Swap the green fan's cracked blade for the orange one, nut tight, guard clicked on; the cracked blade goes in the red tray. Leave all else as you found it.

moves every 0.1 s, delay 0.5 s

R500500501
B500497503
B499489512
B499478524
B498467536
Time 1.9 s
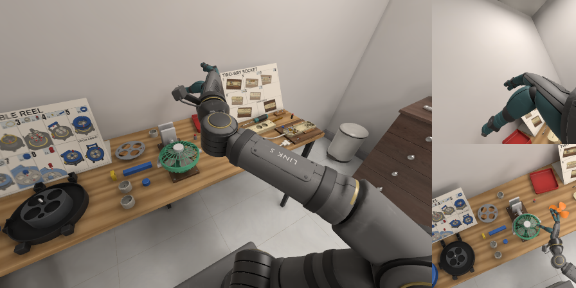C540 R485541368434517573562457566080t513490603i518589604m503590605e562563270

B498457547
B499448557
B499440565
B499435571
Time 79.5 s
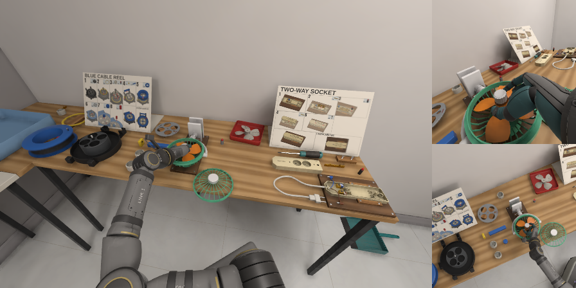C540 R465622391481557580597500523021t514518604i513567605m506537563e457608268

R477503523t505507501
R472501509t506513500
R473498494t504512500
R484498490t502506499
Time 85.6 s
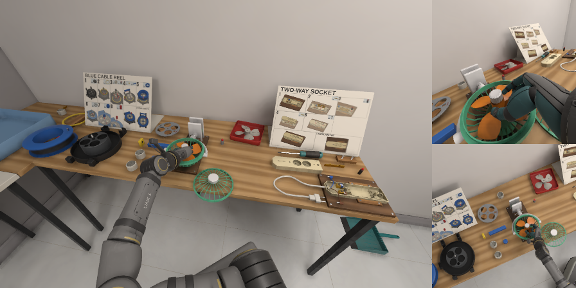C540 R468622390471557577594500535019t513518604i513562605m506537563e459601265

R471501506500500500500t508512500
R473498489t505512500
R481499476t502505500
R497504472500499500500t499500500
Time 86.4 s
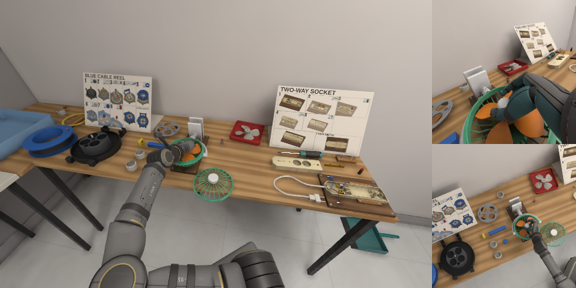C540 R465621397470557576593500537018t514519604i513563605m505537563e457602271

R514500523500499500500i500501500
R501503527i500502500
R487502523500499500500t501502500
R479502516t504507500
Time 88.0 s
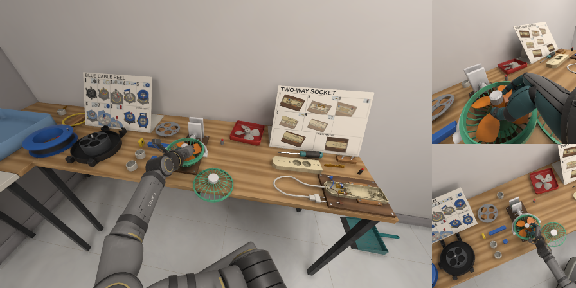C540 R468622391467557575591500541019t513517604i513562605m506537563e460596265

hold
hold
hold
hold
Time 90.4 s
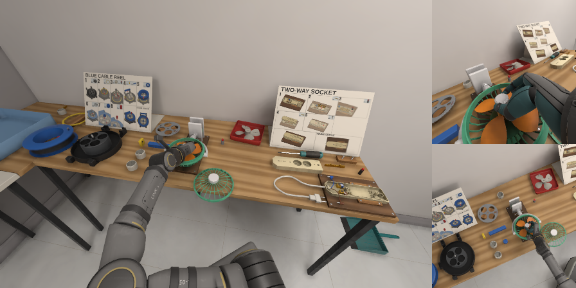C540 R467622396469557576593500537009t513526603i513559604m506537555e459599270

R501499498500526500500
R501499498500526500500
R501498498500526501500
R501498498500526501500
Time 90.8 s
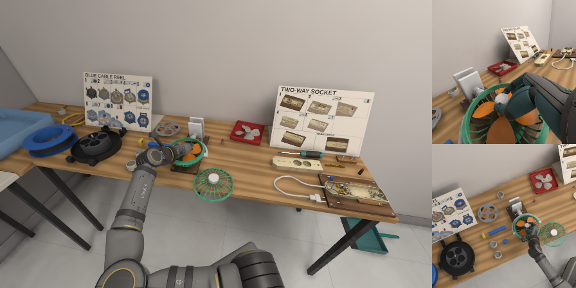C540 R467622396489557581599500513009t513527603i513559604m506538553e457610276

R501498498500524500500
R501498498500518500500t507544467i512448458
R502498497
hold
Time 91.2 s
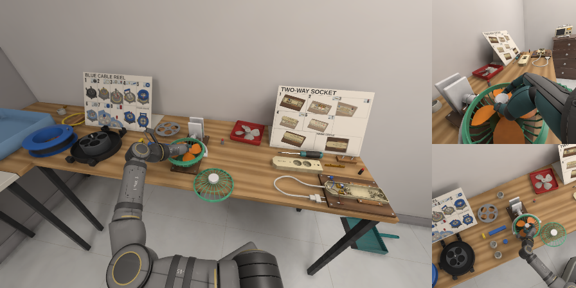C540 R467622396512557581599500486009t513527603i513559604m506538553e457613286

hold
hold
hold
Rt502527488i505466485
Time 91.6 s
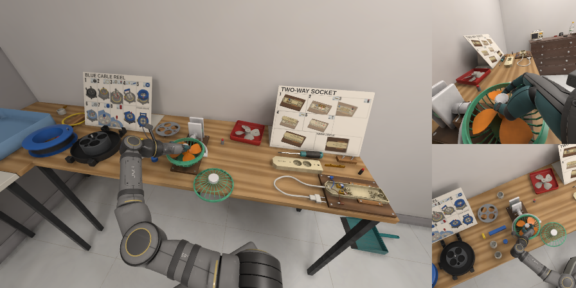C540 R467622396528557577594500466009t513527603i513559604m506538553e459612297

R502497497t500501500i500497500
R502497497t500499500i500501500
R501497498t500501499i499503500
Rt500501499i500503500
R502498500t500500499i500503500
R503499504500497500500
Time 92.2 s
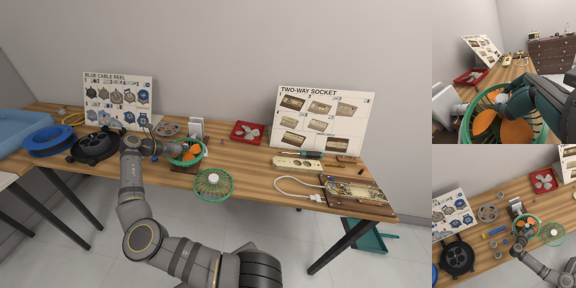C540 R467622396529557577593500465010t513525603i514558604m506538553e459612297

R503500508500493500500i500501500e498505495
R496500508500490500500t501502499i500498500
R487499505500488500500i500496500
R484501492500488500500t500498501i500497500m500499503
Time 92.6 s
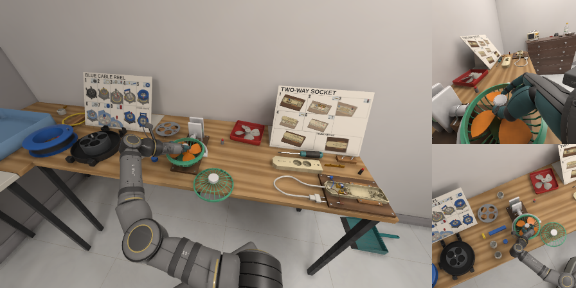C540 R467622395529558576593500464016t513521603i513561605m506538553e459612297

R488502480500487500500t500495501m500499504
R499502474500487501500i500492499
R512500476500487500500i500488499
R523499488500488500500i500486498
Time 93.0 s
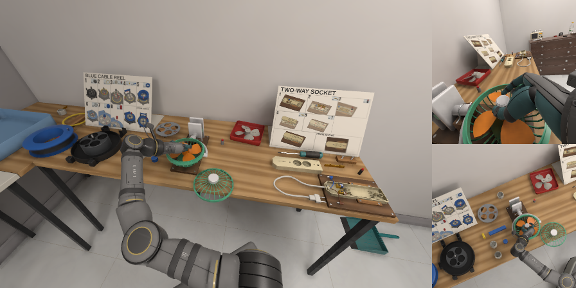C540 R467622397524558578596500471015t513522603i513562605m506538553e459614296

R530498500500488500500
R525500514500488500500i500501500m500500503
R515502525500488500500t500500501i500504501m500500504
R499502526500488500500i500505501
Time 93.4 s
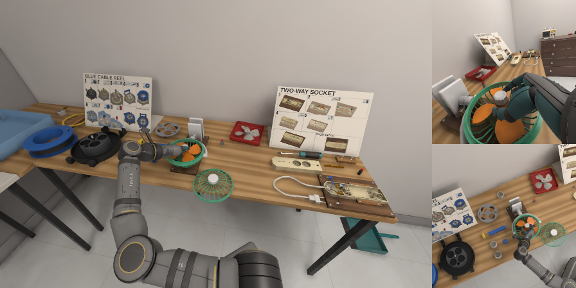C540 R464623392513558581599500484021t513518603i513566605m506537556e456615283

R488501523500489500500
R480499512500489500500t505509501
R477497496501488500500t504508500
R483500482501487500500t501502500m500500501
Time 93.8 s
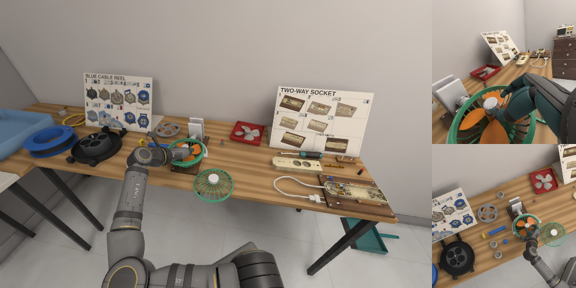C540 R471622392501557582600500498020t511515603i513557604m506537558e456614278

R496503474500488500500
R510502476500488500500t499498500
R521500482500488500500i499490500e506481471
R527498498500488500500i499488500e506472486
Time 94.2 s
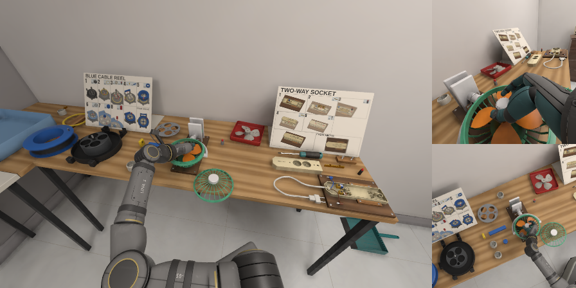C540 R467622398491558581599500510019t513517605i513561605m506537560e456611278

R528498512500488500500i500495500e506466502
R517500523500488500500i500500499m500500501e505465516
R504502527500489500500i500502500e504471522
R493502517500492500500e502485513
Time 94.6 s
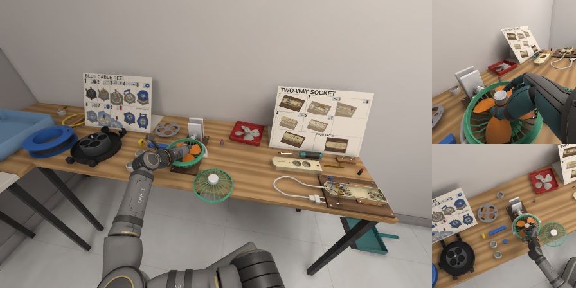C540 R465623391480557580597500524021t513518605i513567605m506537561e457608268

R487502505t504506500
R489501498t505510500
R493499495t504510499
Rt503507499
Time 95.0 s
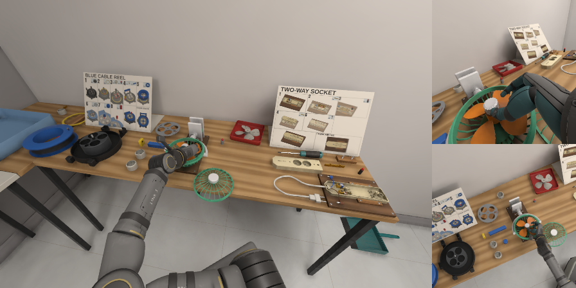C540 R472621394470557576593500537022t511513605i513560605m506537561e459597270

hold
hold
Rt500502500
Rt499500500i500496500
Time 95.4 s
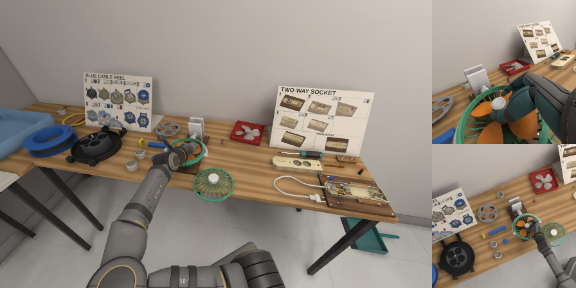C540 R469622396466557575591500542020t513516605i512561605m506537562e459597270

R500500501t499498500i500494500
R500500502
hold
Rt501522494i503478492m500500499
Rt504542480i508461476m500500497
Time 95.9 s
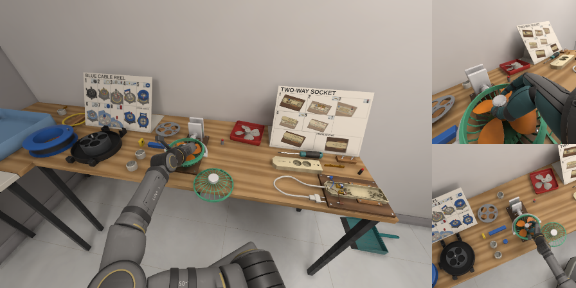C540 R468622395466557575591500542017t514519604i512561605m506537562e459597270

Rt508551464i512453459
Ri512454460m500500497
Rt508550464i512453460m500500497
Rt507547466
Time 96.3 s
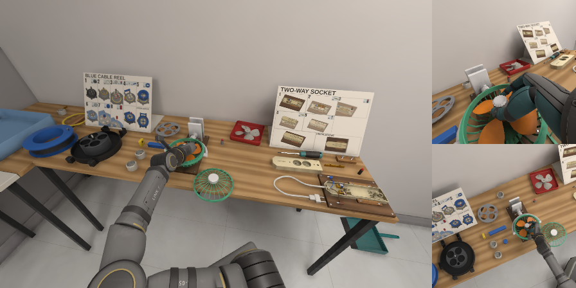C540 R468622396466557575591500542014t513520604i512556605m506537562e459597270

Rt507545467m500500497
hold
hold
R503498500500507501500i513449460m500500498
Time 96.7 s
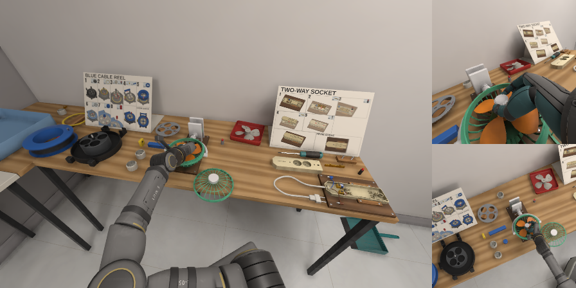C540 R467622396466557575591500542009t514525603i513558604m506537558e459597270

R502498499500515501500
R501498499500521500500
R501499499500524500500m500501498
R501499498500525500500
R502499498500526500500
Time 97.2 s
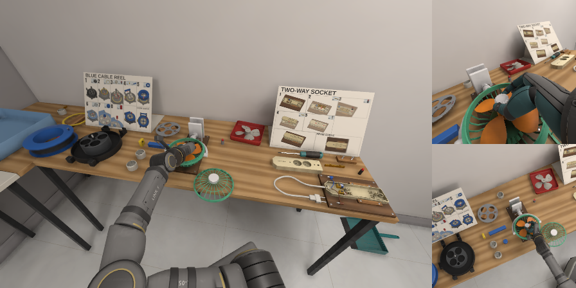C540 R467622396466557575591500542009t514526603i513558604m506537555e459598270

R502499498500526500500
R501499498500526500500
R501499497500526500500
R501499497500527500500t508542469i512448459
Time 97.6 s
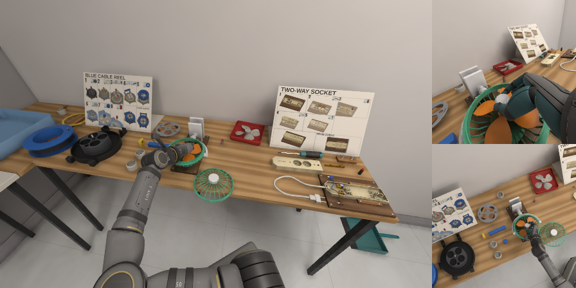C540 R467622396481557580597500523009t513527603i513559604m506537553e457610274

R501499497500527500500
R501498497500526500500
R502498496500519500500
R501499499500500500500
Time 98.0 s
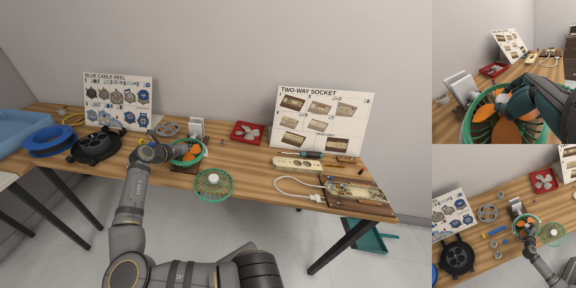C540 R467622396502557582600501497008t513528602i513559604m506538552e457614283

Ri511448457
hold
hold
hold
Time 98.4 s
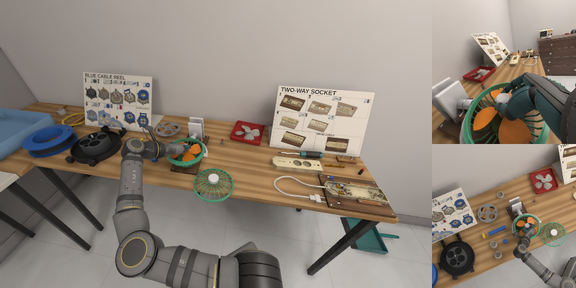C540 R466622396523557579596501471008t511528602i514560604m506538552e459613295

Rt510539472i510448459
R502498497t505521491i504466486
Rt499500500i500497500
Rt500499500i500501500
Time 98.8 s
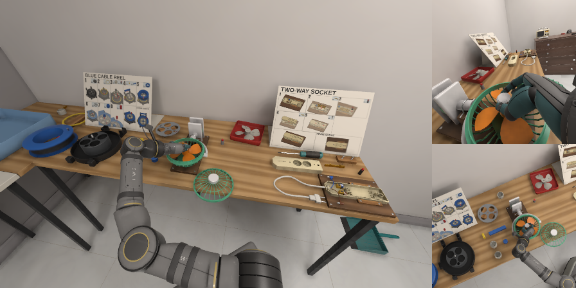C540 R466622397520557580597501475007t511529601i514560605m506538552e458613293

R501498498t500500499i500503499
Rt500500499i500502499
Rt500497500i500503500m500500501
Rt501485502i499510501m500499504
R501497500t502476502i499517501m500499505
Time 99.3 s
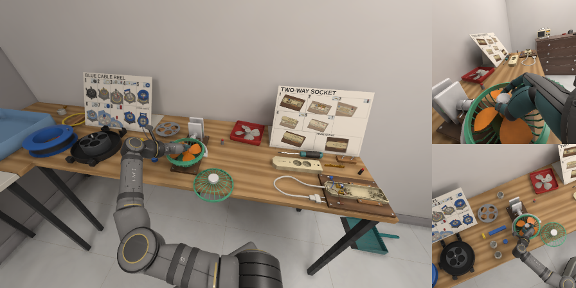C540 R466622397520557579597501475010t511526602i514561605m506538552e458613293

R503487499t502480502i499513500m500500505
R506477496500499500500t501490501i499505500m499500505
R518472484500498500500i500498500m499500505
R531474470500496500500i500496500
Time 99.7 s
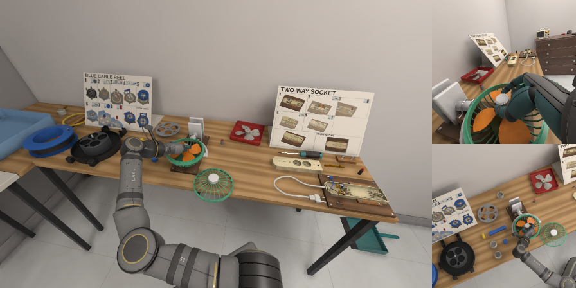C540 R466622396521557579597501474015t511524602i514565605m506538553e458613293

R542481458500495500500e494500445
R548489452500494500500
R551496450500495499500
R551503450500495499500
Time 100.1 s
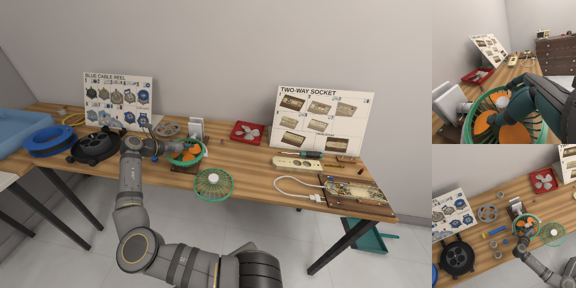C540 R467618395521557579597501474042t513503605i513578605m505537559e458611291

R550514451499495499500
R547525454499494499500
R539539462499494500500
R531548471500494499500
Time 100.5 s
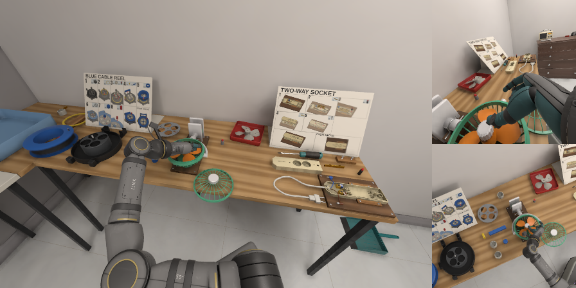C540 R479613383516557581598501480039t513504605i513575605m505537562e456612273

R521549482
R513542490500497500500
R506528496499498500500
hold
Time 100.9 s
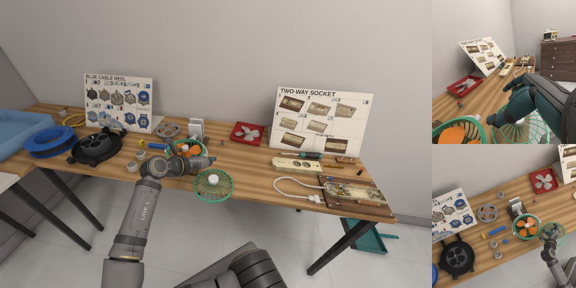C540 R494618368511557581599500487039t513504605i513575605m505537562e460615255

hold
hold
hold
hold
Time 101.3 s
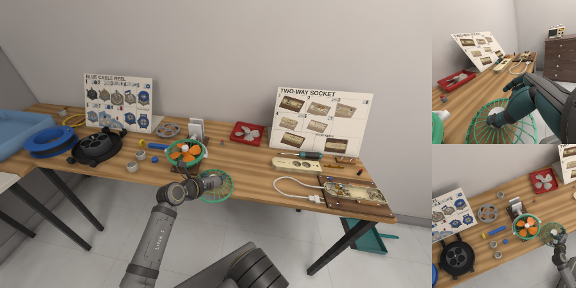C540 R500632362507557582600500492039t513504605i513575605m505537562e464620247

R496504505t500503500i500495500e498507505
R493509510e496509509
R493513515e494509513
R495513516t500503500i499496500e493503514
R498510512i499495500
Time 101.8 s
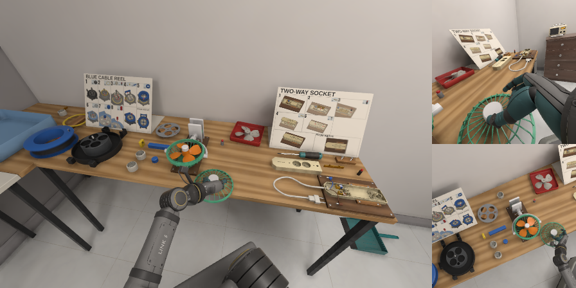C540 R500635362506558582600500492039t513504605i513575605m505537562e464620247

Rt500503500i500495500
Rt500503500i500495500
Rt500503500i500495500
Rt500504500i500494500
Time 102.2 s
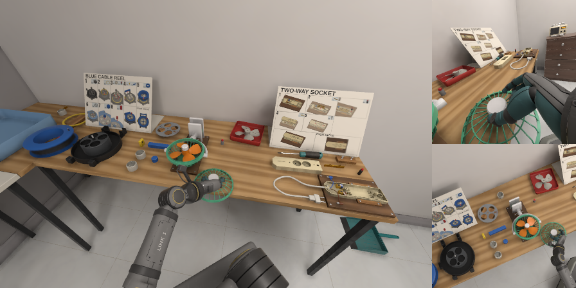C540 R498637365507558582600499492034t512507605i513570605m505537562e463622250

Rt500504500i500494500m500500501
Rt500504500i500499500
Rt501508499i501491498m501500500
Rt501517497i502482495m500500497
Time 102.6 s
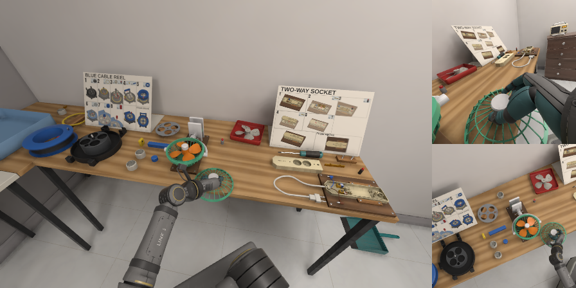C540 R498637367506558581600500492028t512510605i512564606m505537562e462621251

Rt502524494i504475491
Rt502524494m500500497
Rt502525494i503475492m500500497
hold
Rm500500497
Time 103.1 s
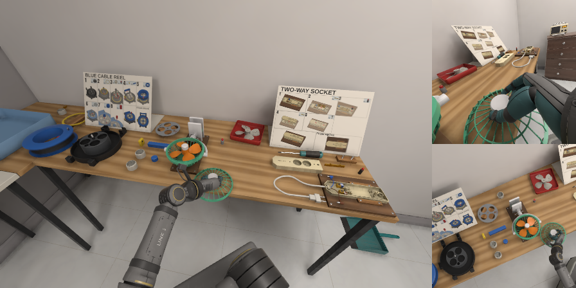C540 R498637367506558581600500492024t513512605i513561605m505537562e462621251

R501498501
R501488501
R501475501m500500498
R501459501500498500500
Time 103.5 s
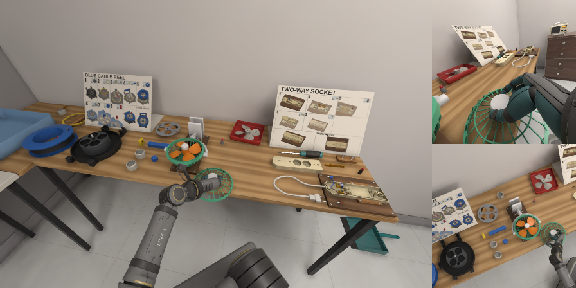C540 R498637367506558582600500492022t513513604i513560605m505537558e462621251

R501447501500496500500
R500439502500494500500m500501498
R497435505500492500500
R488439514501491500500
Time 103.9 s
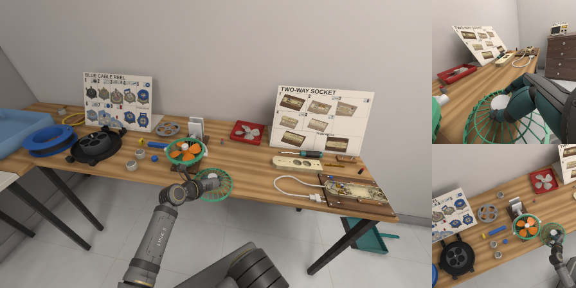C540 R498636367506558582600500492022t513513605i512559605m505537556e462619252

R478446524501490500500
R467462536501490500500
R459477543500491500500
R454490548500491500500
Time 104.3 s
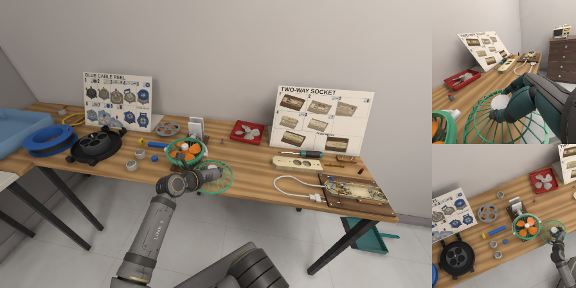C540 R498620367503558581600500497023t513513605i512559605m505537554e461610252

R451498549500491500500
R452507549501491500500
R455516545501491501500
R468525534500492501500
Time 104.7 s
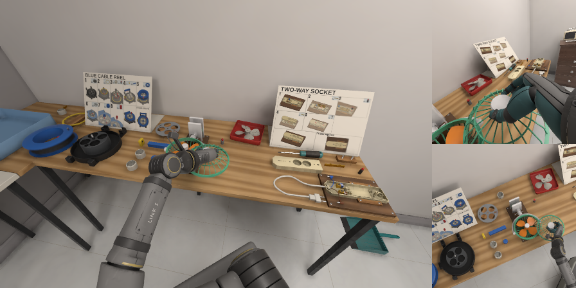C540 R490604374494558581600500507023t513513605i512559605m505538553e460602260

R481530520500494501500t501526494
R492524509
R498515503
hold
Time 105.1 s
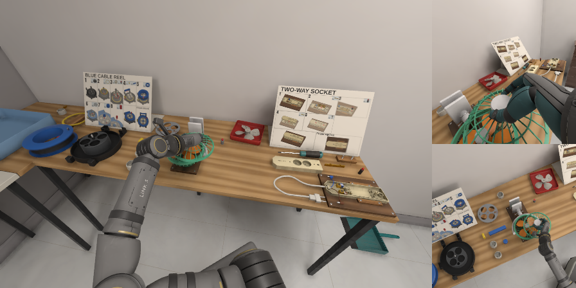C540 R475603389487558581599499516023t513513605i512559605m505538553e458600272

hold
hold
hold
R500504500
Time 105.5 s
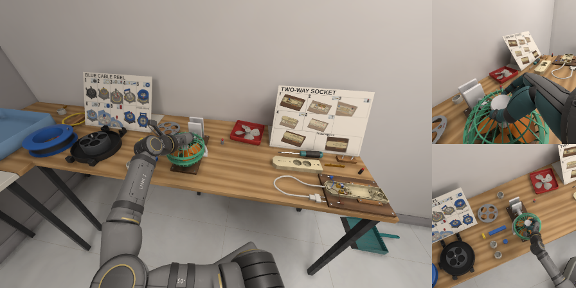C540 R468611396482558580598500522023t512513605i512559605m505538553e457602274

R499508500
R499512500
R499512501
R500512501
R501511501
